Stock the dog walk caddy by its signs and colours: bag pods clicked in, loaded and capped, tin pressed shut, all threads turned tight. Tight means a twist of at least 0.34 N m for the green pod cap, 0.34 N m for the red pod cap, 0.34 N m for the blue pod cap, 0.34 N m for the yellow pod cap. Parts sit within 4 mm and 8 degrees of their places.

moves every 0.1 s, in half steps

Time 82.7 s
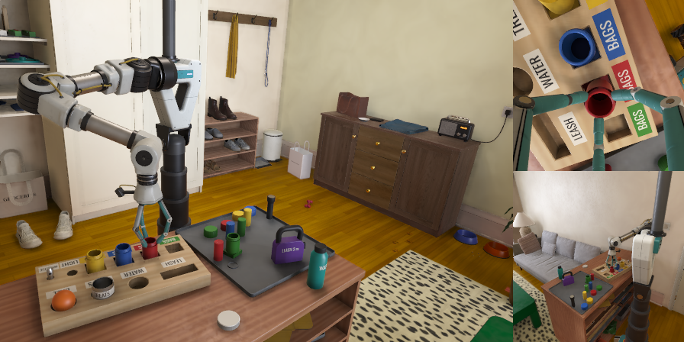C521 R425669506500600501534499594036t500477699i523514699m479513699e342561524

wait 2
Rt500514496i479488492m521488492
R500500502t500517495i476485491m525486490
R500504502t500518495i475485491m527485490
R500508502m526485490
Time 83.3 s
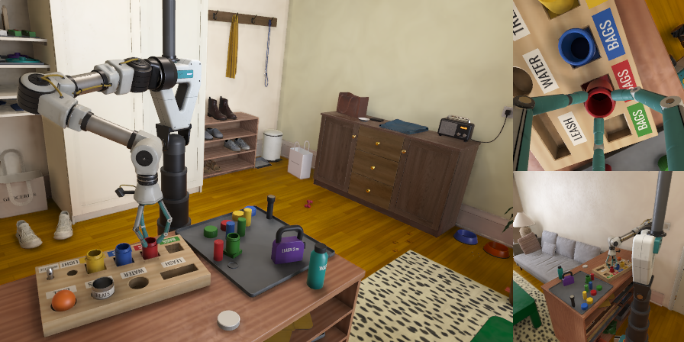C521 R425669506500600501534499594036t500477699i522513698m479513699e342561524

R500514502i474485490
R500520502
R500524502
R499528504
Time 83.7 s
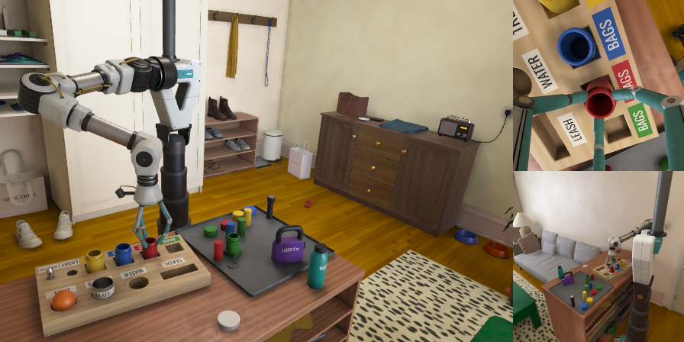C521 R425670506501600501534499594035t500478698i524513698m480513698e342561524

R500526502t500520494i475486492m524485492
R500524502500500500500
R500516502
R500508502
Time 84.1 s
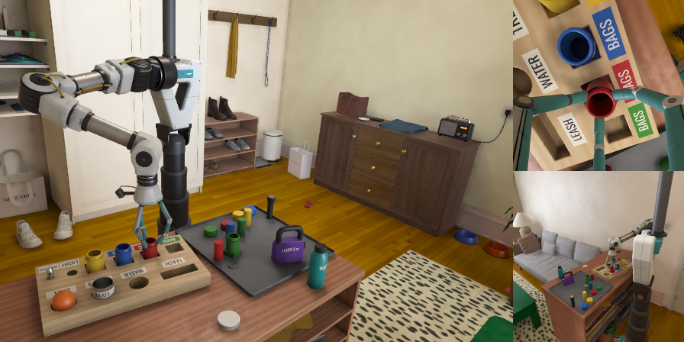C521 R425670506501600500534499594035t500478698i524513698m481513698e342561524

R500500502
R500494502
R500492502
hold
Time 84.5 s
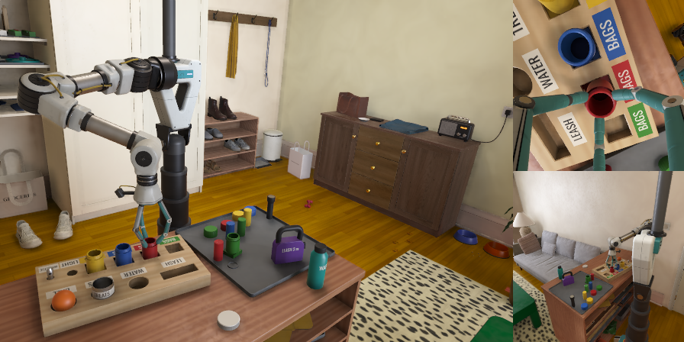C521 R425669506501600501534499594036t500478698i524514698m480513699e342561524

hold
Rt500512496i482489495m517488494
Rt500513496i481488494m518488493
Rt500516495i478487493m521486492
Rt500508498i489493497m511493497
R501494502t500501500i500500501m500500501
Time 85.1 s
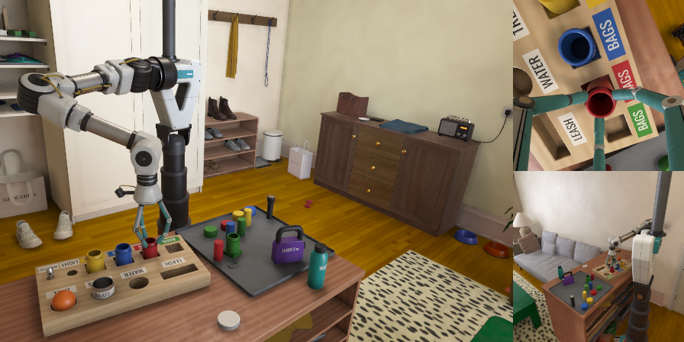C521 R425669506501600501534499594036t500478698i524514698m480513699e342561524

Rt500499500i501501500m499500500
R501492502t500499500i501501500m499501500
R499488504t500498499i501500499m498501499
R499480504t500497500i501501500m498501500
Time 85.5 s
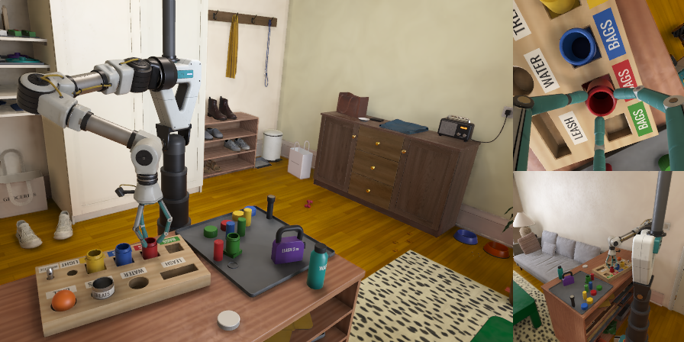C521 R425668506501600501534499594041t500476698i527516699m478515699e341561524

R506470508t500494500i503502500m495502500
R524460512t500492501i505503500m494503500
R552458523500498500500i503501500m495502500
R584462534500496500500t500496500i500500501m497501500
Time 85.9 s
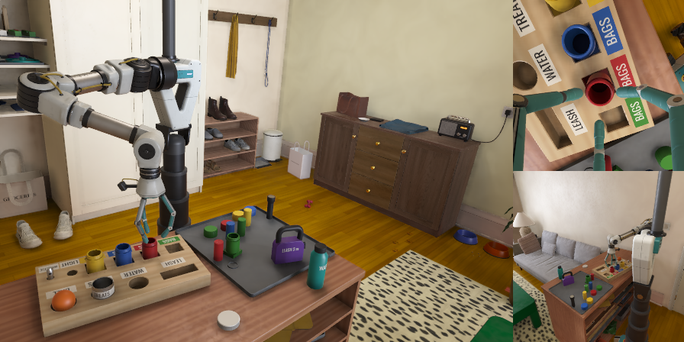C521 R427664507501600501534499594053t500468699i530518699m473517699e342560524

R611472544500494500500t500498500e584516464
R628480551500494500500e606522461
R636486552500494502500e618520462
R637490555498494501500
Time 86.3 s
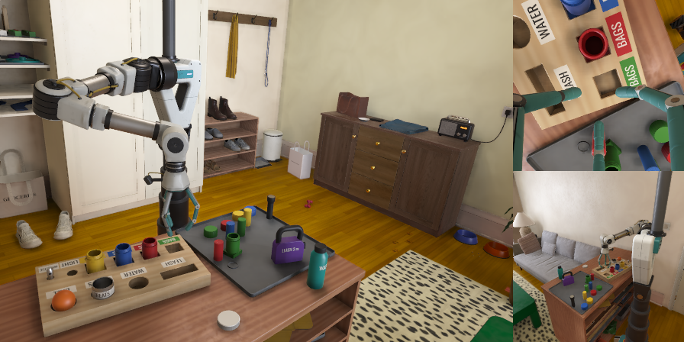C521 R447660514501600501531499595056t500466699i530517700m471518699e358564518

R637496555498494500500
R637498555498494500500
R638502553500494500500
R636508552500494500500
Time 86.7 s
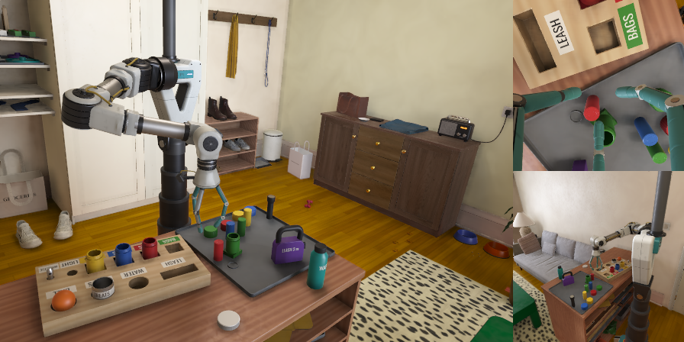C521 R469660522500600500527500596056t500466699i530517700m471518699e380568514

R626516550500494500500e624522506
R605524543498494500500e606518511
R575530532e575518512
R542532520
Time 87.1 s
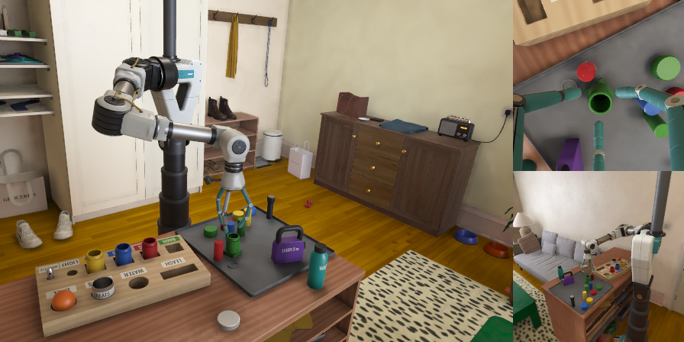C521 R486663528499600500525500597056t500466699i530517700m471518699e399571515

R518526510
R505516505
hold
hold
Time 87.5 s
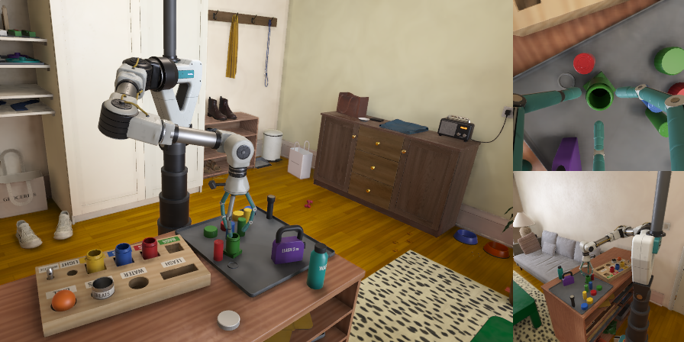C521 R490667530500600500524500597056t500466699i530517700m471518699e402573516

hold
hold
R500508502
R500518502
R500526502
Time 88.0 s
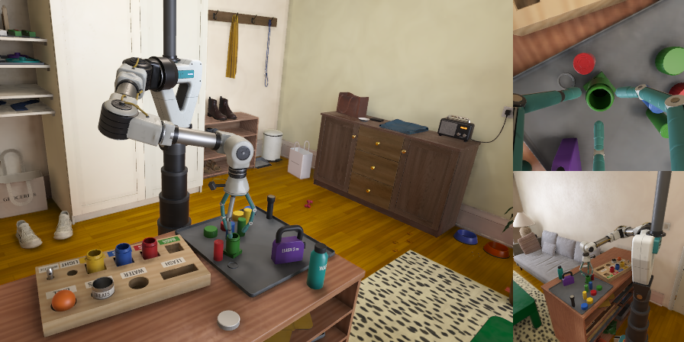C521 R490668530500600500524500597056t500466699i530517700m471518699e402574516

R499528504t500502501i497498500m501498501
R499522504t500504501i495497500m503497501
Rt500505500i495497500m504497500
Rt500506500i495497500m505497500
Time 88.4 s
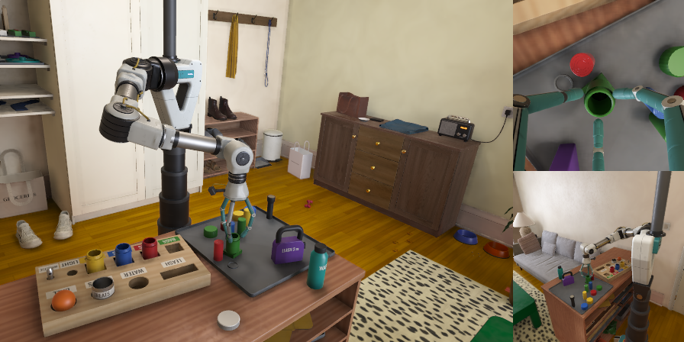C521 R490672530500600500524500597047t500469700i525515700m474515700e403576517

Rt500506500i495497500m505497500
Rt500505500i495497500m505498500
Rt500506500i499499500m501500500
Rt500508498i490494497m510494497
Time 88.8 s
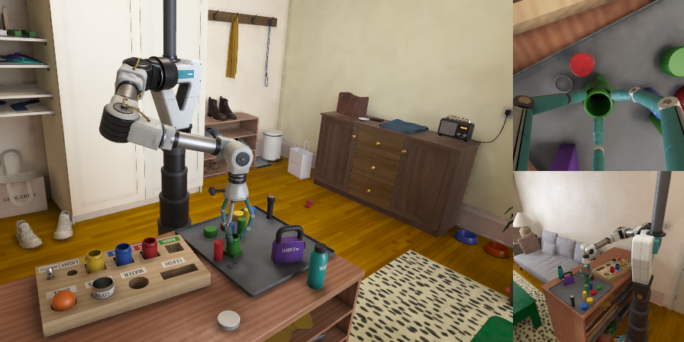C521 R490673530500600500524500597039t500475700i522513700m477513700e403576517

Rt500515495i480488493m520488493
Rt500520492i472483488m528483488
R500496502t500520493i472484489m527484489
R500488502t500519494
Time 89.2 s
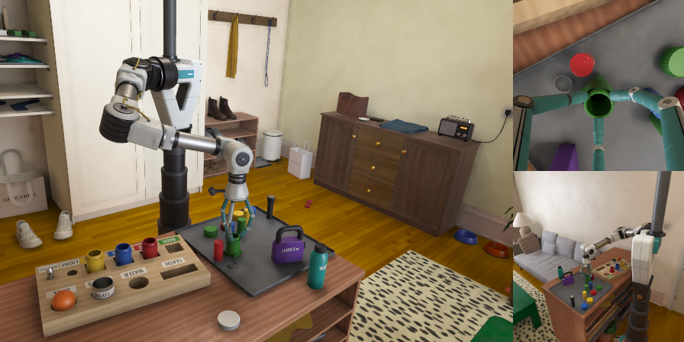C521 R490673530500600500524500597035t500477698i521512699m478513699e403576517

R500474502
R500448502
R500420502
R500392502
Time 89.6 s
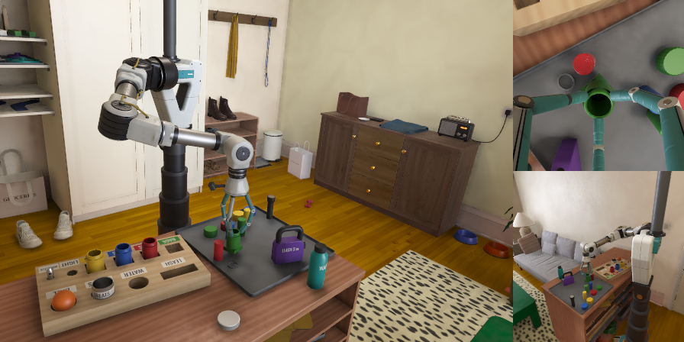C521 R490666529500600500524500597035t500477698i521512699m478513699e402574516

R499372504e484444488
R499358504e486438489
R497352503e492432490
R495352503
